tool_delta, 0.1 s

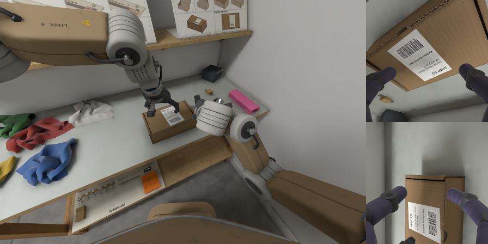R 67 354 368, -1 64 77, 27 74 -62, 49, tips 0 -33 146, 0 33 147. L -77 358 376, 10 94 33, -99 7 11, 78, tips 0 48 146, 0 -46 146. Base. Head -3 49. Camera 1312, 0 75 66, 100 0 0

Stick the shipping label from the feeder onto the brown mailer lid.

R500500500500500500501t500500500i500500500 L523531477497501480502t500501500i500499500
